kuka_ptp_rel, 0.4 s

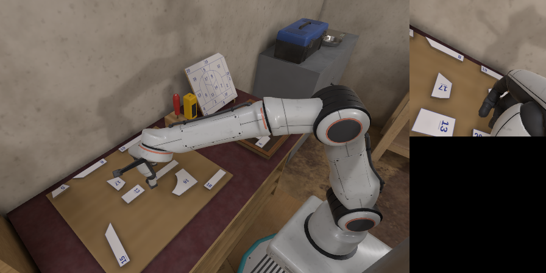R joints -42 21 92 -54 57 57, 608 369 66, -1 -1 -100, 99 -17 -1, 26, tips 23 33 155, 24 99 156, 9 62 105, -14 57 94, -30 55 85. Torso joints 408. Base. Camera 80 575 744, 54 -50 -67, -68 -74 1

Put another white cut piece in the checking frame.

PTP_REL {A1 -0.60, A2 4.16, A3 -1.97, A4 6.68, A5 -10.20, A6 -8.73}
GRIP(25.9)
